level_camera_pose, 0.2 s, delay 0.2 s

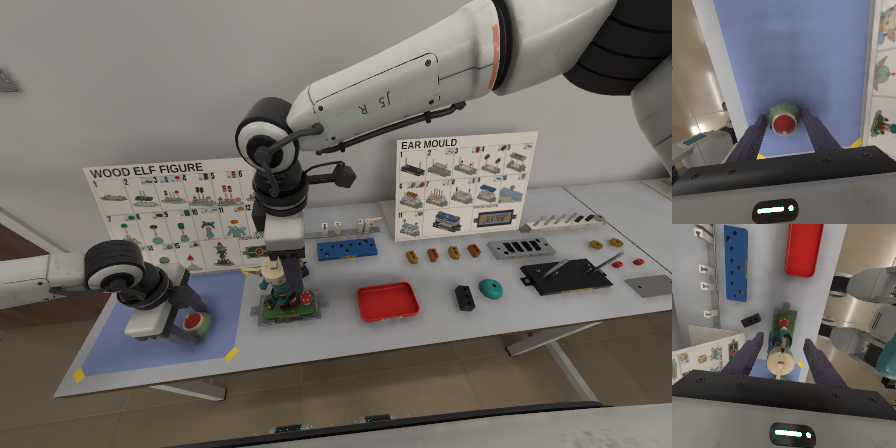R -76 373 229, -3 100 0, 12 0 -99, 75. L -326 547 176, 0 100 0, -12 0 99, 66. Base. Head -5 48. Camera 1316, 0 74 67, 100 0 0
R481593307497600500512500401075 L419637294500600500488500599066 B500500500 E500500

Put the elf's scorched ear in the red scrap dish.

R481593307500600500512500401075 L419637294500600500488500599065
